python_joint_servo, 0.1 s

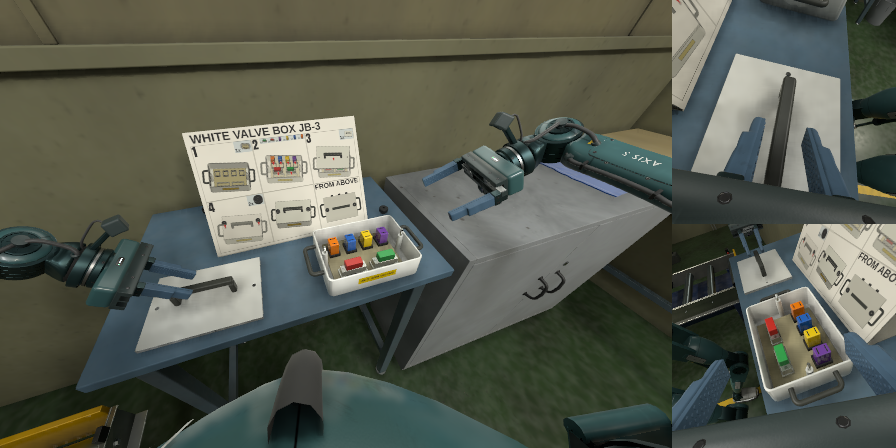R joints 87 71 -85 88 -33 76 -79, 465 -268 189, 1 87 -50, 100 0 0, 110. L joints 101 81 -117 111 -47 50 -74, 401 253 66, 12 -73 -67, -99 -17 0, 36. Torso joints 410. Base. Head -7 41. Camera 113 -10 446, 75 -9 -66, -12 -99 0
right.servo_j([1.517, 1.236, -1.478, 1.529, -0.569, 1.334, -1.387])
right.gripper.move(0.110)
left.servo_j([1.764, 1.416, -2.046, 1.939, -0.813, 0.877, -1.287])
left.gripper.move(0.036)
torso.move(0.410)
base.move(0.000, 0.000, 0.000)
head.move(-0.121, 0.720)

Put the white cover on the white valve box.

left.servo_j([1.713, 1.361, -2.059, 1.936, -0.814, 0.792, -1.297])
head.move(-0.123, 0.720)
